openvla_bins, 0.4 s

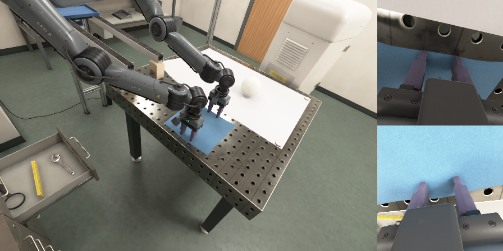R -4 42 813, -16 68 71, 77 54 -34, 45. L 134 -69 949, -16 68 72, 77 54 -34, 45. Base. Camera 1425, 16 -68 -72

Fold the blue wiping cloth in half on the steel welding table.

128 127 127 128 129 128 74 128 127 127 128 128 128 99 128 128 128
